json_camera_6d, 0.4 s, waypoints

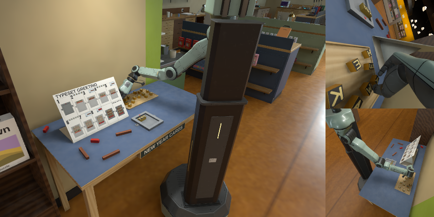R -334 -70 1643, -53 69 49, -20 46 -86, 18, tips 19 30 149, 20 82 150, 8 52 89, -13 49 80. Base. Camera 835, 4 -86 -51
{"arm": {"position": [-0.334, -0.070, 1.643], "rotation": [0.823, 0.558, 0.109, -0.199, 0.463, -0.864], "gripper": 0.018, "thumb": [0.019, 0.030, 0.149], "index": [0.020, 0.082, 0.150], "middle": [0.008, 0.052, 0.089], "ring": [-0.013, 0.049, 0.080]}, "base": [0.000, 0.000, 0.000]}

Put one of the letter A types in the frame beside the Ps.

{"arm": {"position": [-0.334, -0.066, 1.645], "rotation": [0.823, 0.558, 0.109, -0.201, 0.465, -0.862], "gripper": 0.018, "thumb": [0.019, 0.031, 0.149], "index": [0.020, 0.081, 0.150], "middle": [0.007, 0.052, 0.089], "ring": [-0.013, 0.049, 0.080]}, "base": [0.000, 0.000, 0.000]}
